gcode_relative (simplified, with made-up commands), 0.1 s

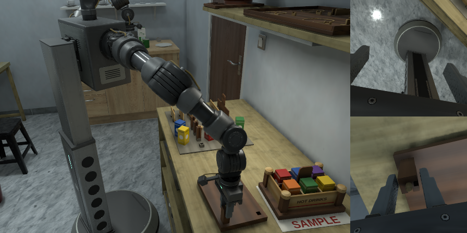R 122 -790 82, 0 0 -100, 39 92 1, 33. L 338 188 421, 0 0 -100, 0 -100 0, 110. Base. Camera -393 -1201 770, 53 71 -46, 79 -61 -2

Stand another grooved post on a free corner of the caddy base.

T1 G91 G1 X0.2 Y0.2 Z5.1 A0.0 B0.0 C0.0 S38.1
